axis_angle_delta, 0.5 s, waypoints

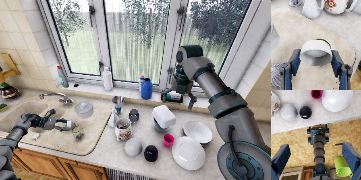R 522 25 465, 0 0 -100, 0 -100 0, 96. L 421 670 143, 58 -56 -59, -70 -71 -1, 58. Base. Camera 76 41 832, 76 30 -58, 37 -93 0

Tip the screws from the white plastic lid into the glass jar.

right position: 0.0 0.0 0.0
left position: 0.7 -1.5 -0.1; gripper: 4.8
base: 0.0 0.0 0.0
